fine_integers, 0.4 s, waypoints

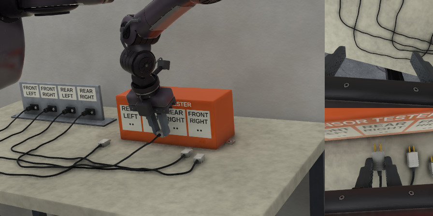R 521 -229 62, 34 -7 -94, -21 -98 0, 19. L 513 221 304, 0 0 -100, 0 -100 0, 110. Camera -714 -680 496, 91 32 -27, 31 -95 -10
52058,-22877,6226,30409,-3312,5432,1881,51325,22150,30440,-31413,4,25,11000

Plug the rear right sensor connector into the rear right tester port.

52645,-24280,6016,30386,-3298,5404,0,51395,22219,30418,-31416,1,13,11000
